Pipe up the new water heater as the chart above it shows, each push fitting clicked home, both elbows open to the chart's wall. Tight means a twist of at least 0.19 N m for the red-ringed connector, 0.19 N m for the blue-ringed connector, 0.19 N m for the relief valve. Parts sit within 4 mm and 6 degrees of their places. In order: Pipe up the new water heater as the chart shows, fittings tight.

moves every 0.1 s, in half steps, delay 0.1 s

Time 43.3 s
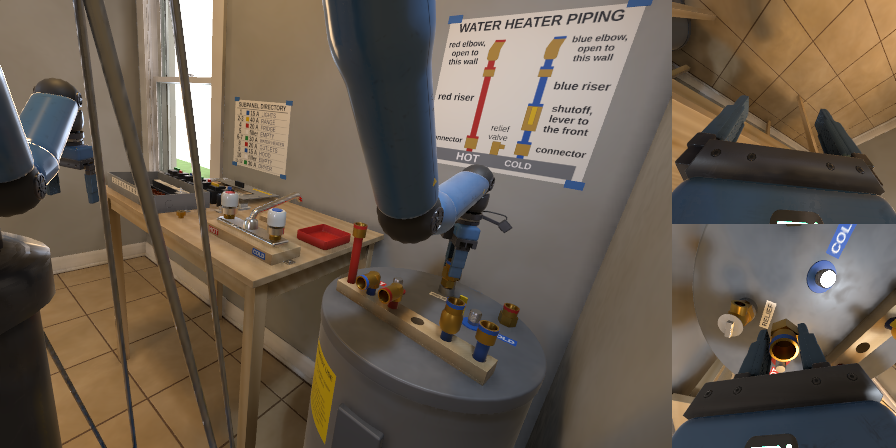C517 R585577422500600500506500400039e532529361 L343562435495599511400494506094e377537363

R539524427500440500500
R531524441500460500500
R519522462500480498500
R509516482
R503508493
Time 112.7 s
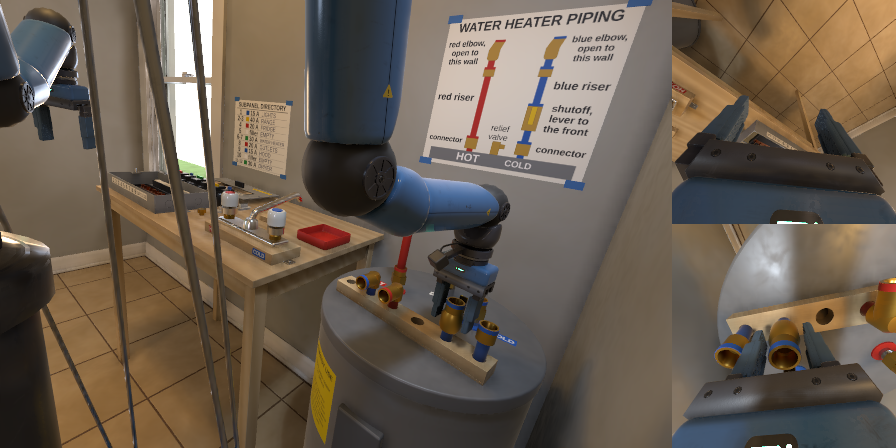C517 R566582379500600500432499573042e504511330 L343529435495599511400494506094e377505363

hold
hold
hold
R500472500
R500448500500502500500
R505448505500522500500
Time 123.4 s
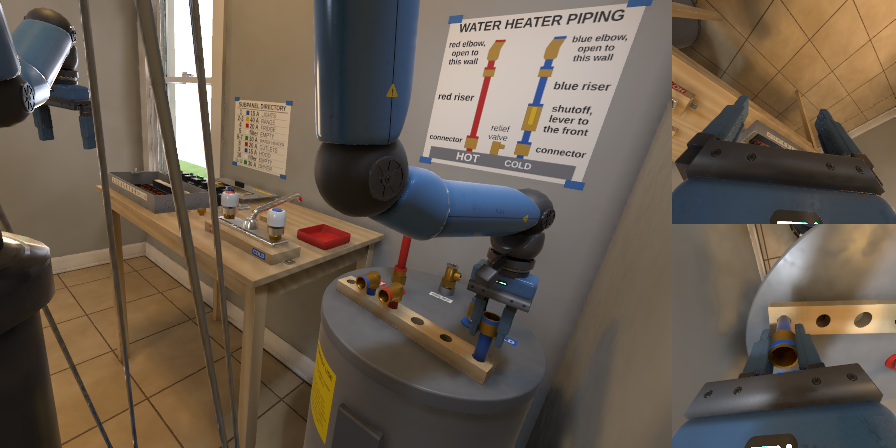C517 R578576367501600500421501561032e507510331 L344529435495599511400494506094e377505363

R519416543
R525420554
R526424560
R529426564
R529430568
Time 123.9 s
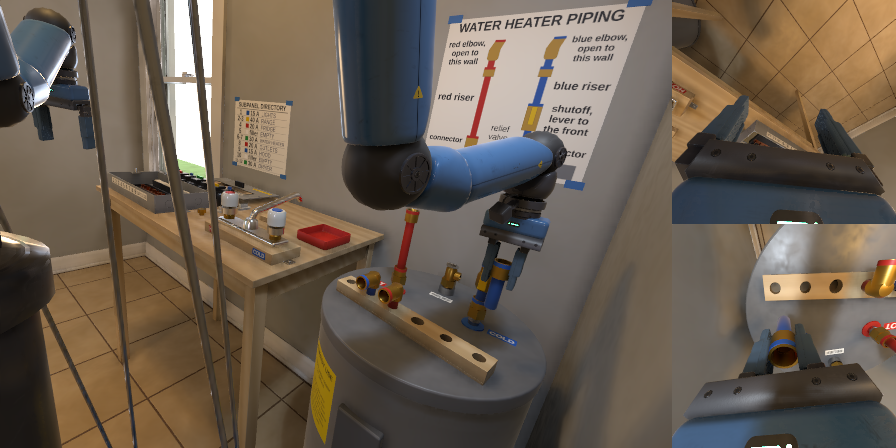C517 R583554381501600499421501561032e518508339 L344529435495599511400494506094e377505363

R530436572
R533444575
R533458575502502500500
R526486562
R519512545
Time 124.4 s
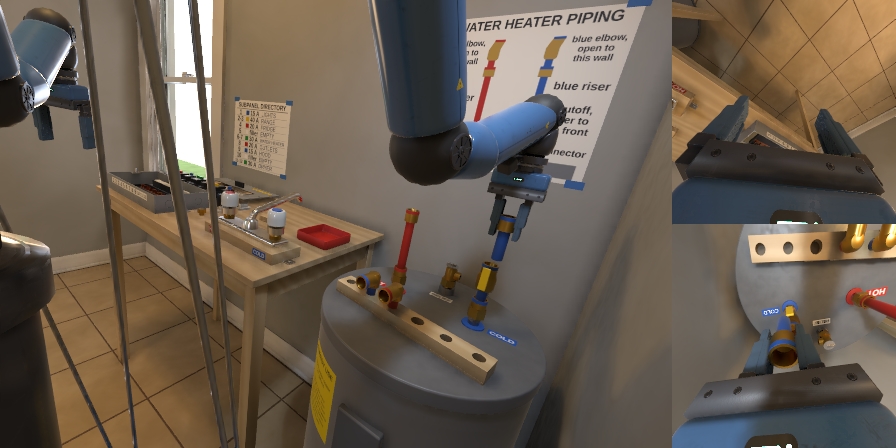C517 R592540401500600500422500562032e532500353 L343529435495599511400494506094e377505363

R511522524
R503520507
R500512500
hold
R500500498
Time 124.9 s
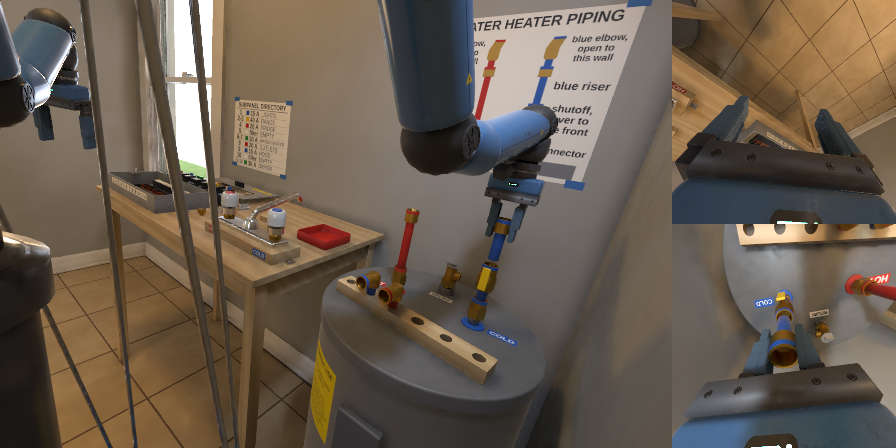C517 R594545406501600500422500562032e533499355 L343529435495599511400494506094e377505363

hold
hold
hold
R498504500
R498510500
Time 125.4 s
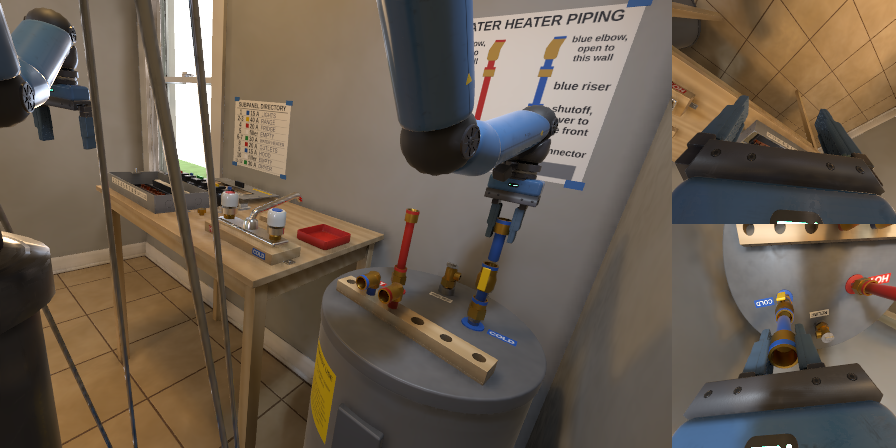C517 R594545406501600500422500562032e533499355 L344529435495599511400494506094e377505363

R498518498
R500524498
R500528500
R500530500
R500528500
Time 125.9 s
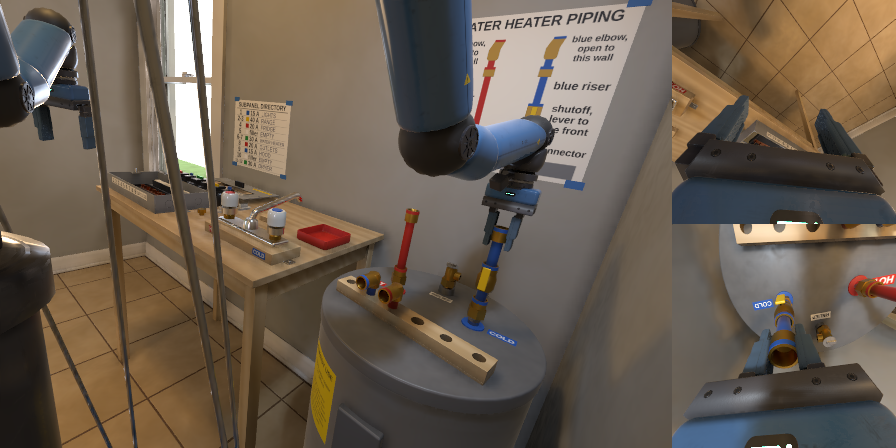C517 R593552406500600500422500562032e532500354 L344529435495599511400494506094e377505363

R500528500
R498536498
R500546498
R500548498
hold
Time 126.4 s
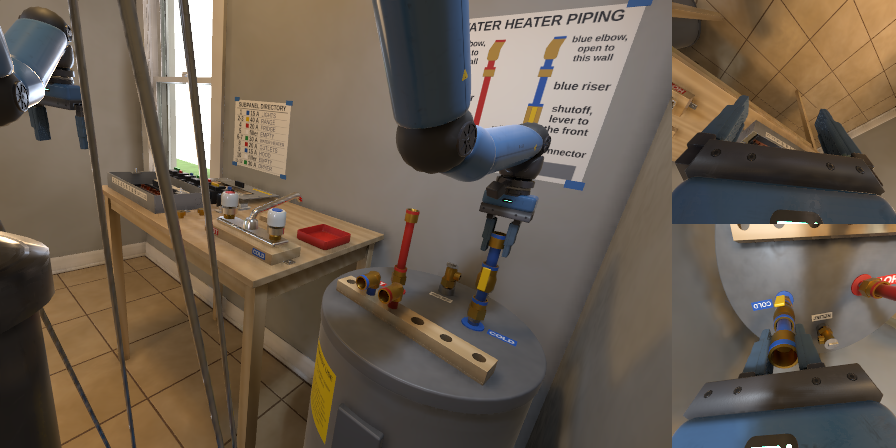C517 R593553406502600501421501562032e533499355 L342529434496599511400495506094e377504362

hold
hold
R497532496
R497518496
R500506498
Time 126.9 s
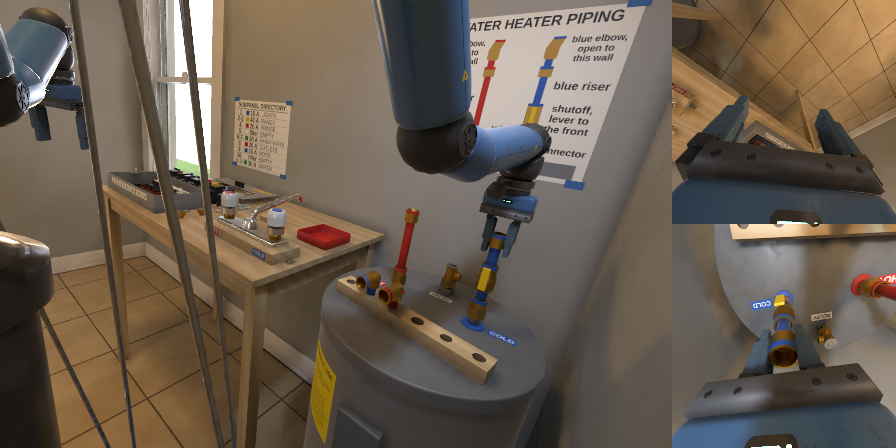C517 R593553406502600502421500562032e532500354 L343530434495599511400495506094e377505363

R498498498
R497494496
hold
hold
R500498498498500500516
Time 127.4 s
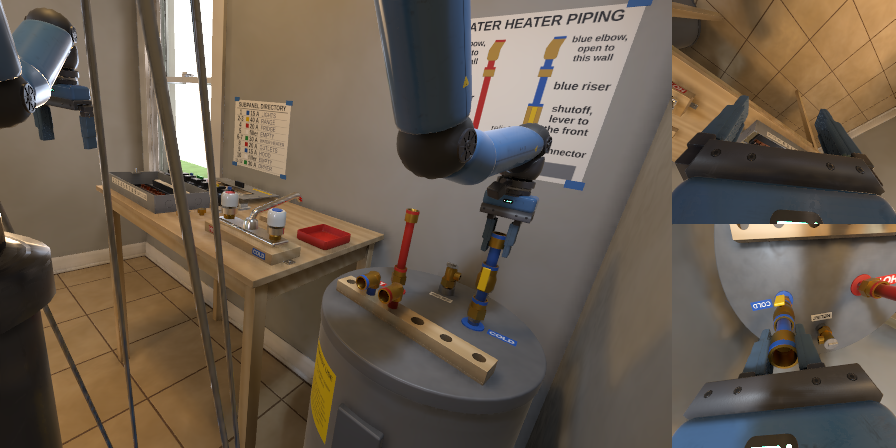C517 R593553406501600501421500562032e531500354 L344529435495599511400494506094e377505363

R500498500
R500500500500500500500
hold
hold
hold
hold
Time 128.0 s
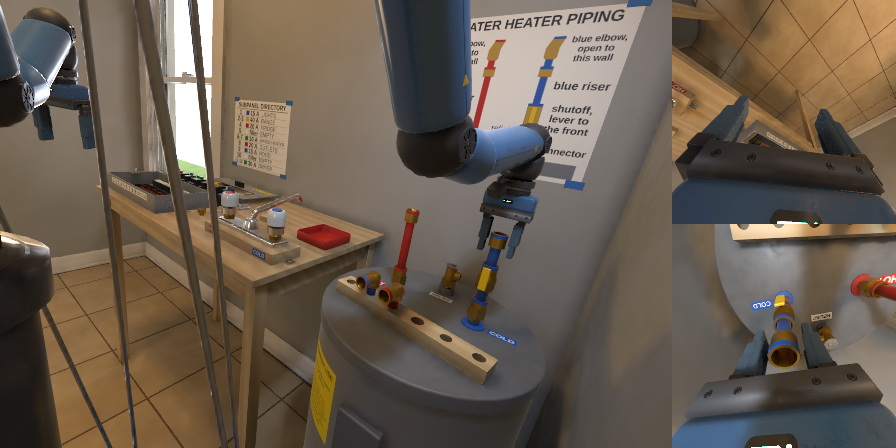C517 R593553406501600501421500562048e532500354 L344529435495599511400494506094e377505363

hold
R500462500
R498428498500494500500
R484424499502464500500
R465440499502430500500
R443468499502410500500
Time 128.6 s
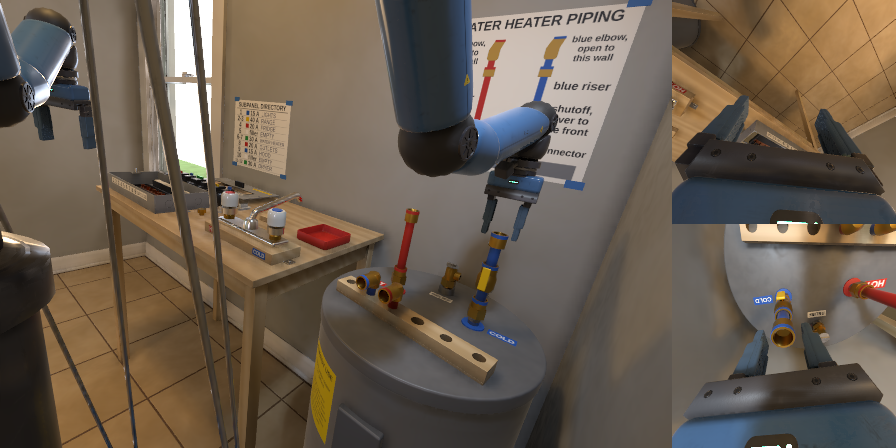C517 R591540406501600502411500546048e531500354 L344529435495599511400494506094e377505363

R426494498504400499500
R422516497504394501500
R426526498504394501500
R432532497505394503500
R436534496503394504500
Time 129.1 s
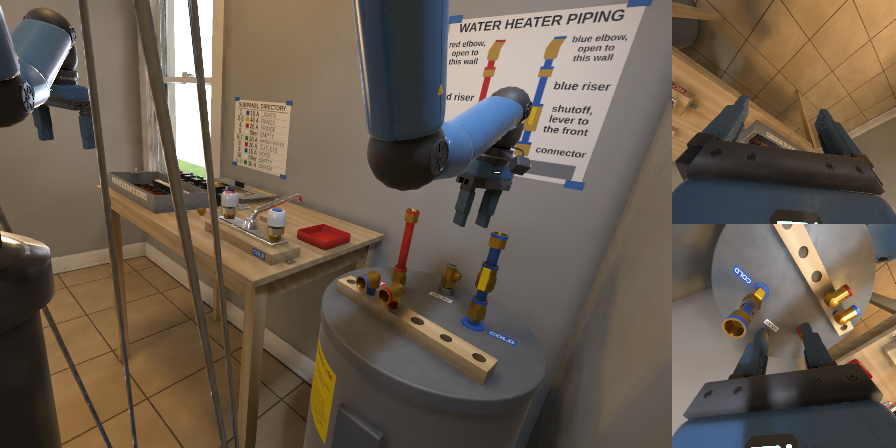C517 R572541405497600506412500453048e519506347 L343529435495599511400494506094e377505363

R438538498503394504500
R440542497503394506500
R442544495503394506500
R442548495501394506500
R444556493499396504500
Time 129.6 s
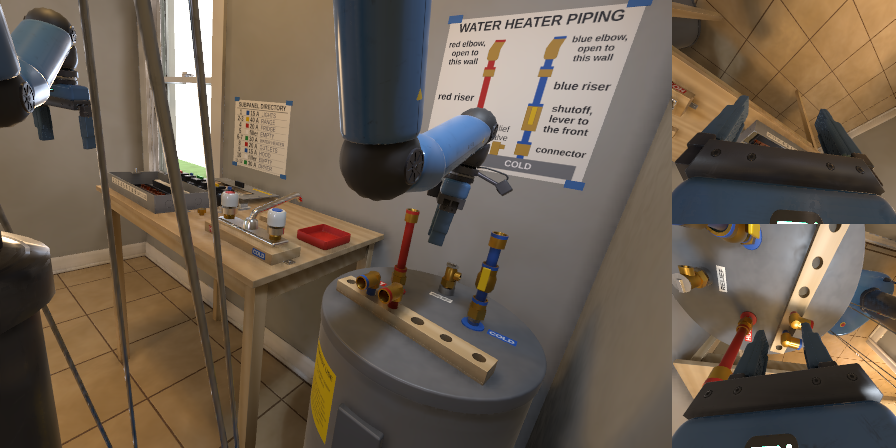C517 R555552404489599501492500400048e512508342 L344529435495599511400494506094e377505363

R450560493499398504500
R456566494499408504500
R467568496501428504500
R479554496500458502500
R491532498
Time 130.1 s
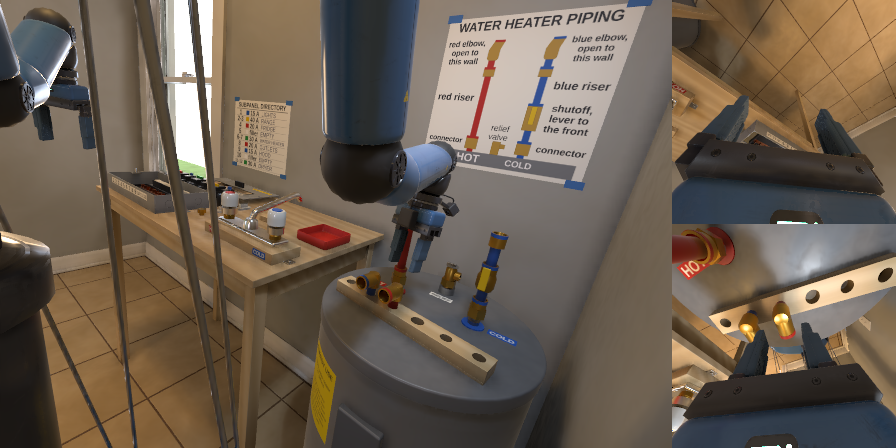C517 R543571402489599489569500427048e507509340 L343529435495599511400494506094e377505363

R498514500
R500504500
hold
hold
hold
R502516500
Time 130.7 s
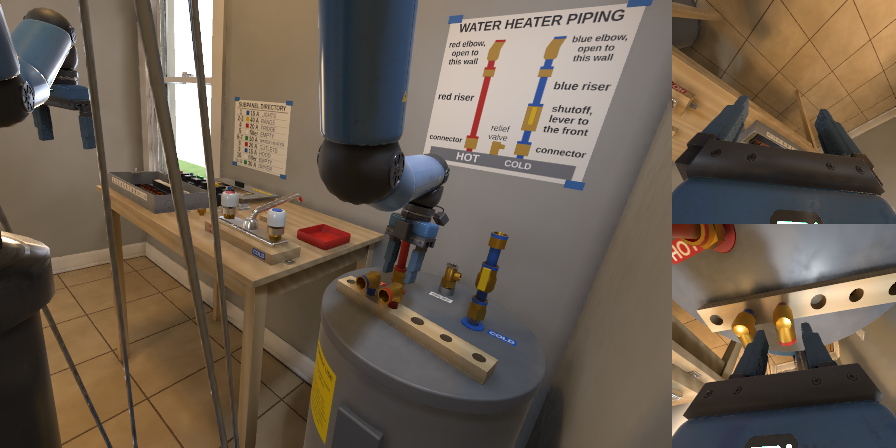C517 R543573402489599489569500428048e507509340 L343529435495599511400494506094e377505363

R502534500
R500542500
R500542500
R500540500
R500534500
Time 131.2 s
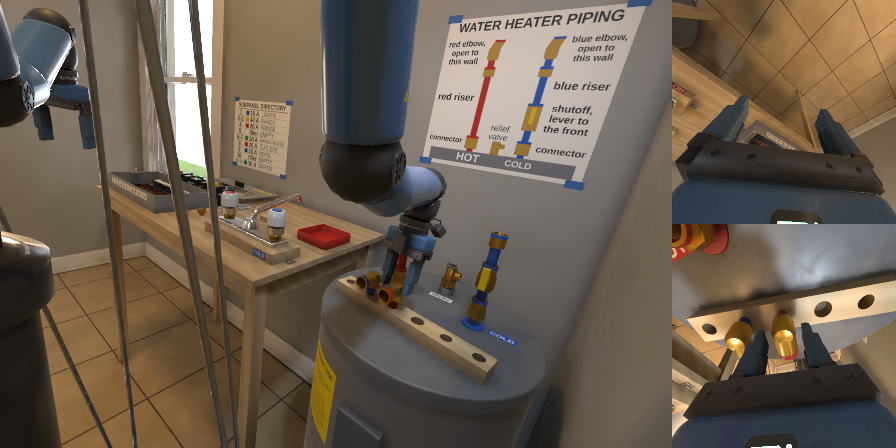C517 R543583402489599489569500428048e508509342 L344529435495599511400494506094e377505363

R500518500
R500506500
hold
R500498500500500500472
R500498500
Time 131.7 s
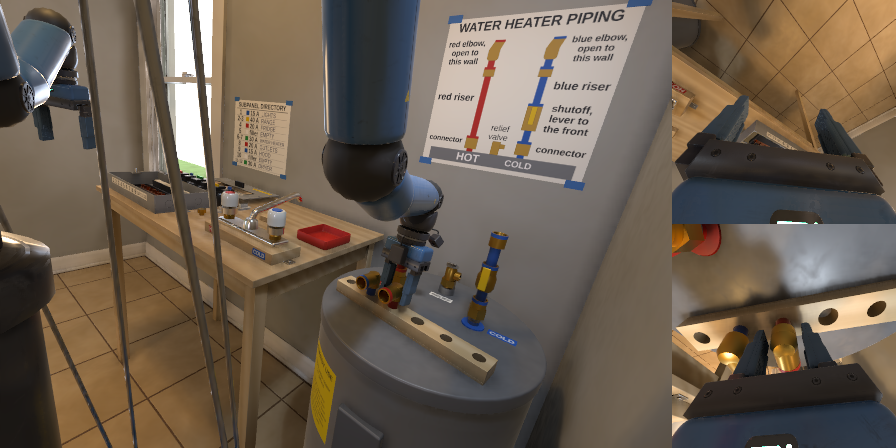C517 R543586402489599489569500428048e509509342 L343529435495599511400494506094e377505363

hold
hold
hold
hold
hold
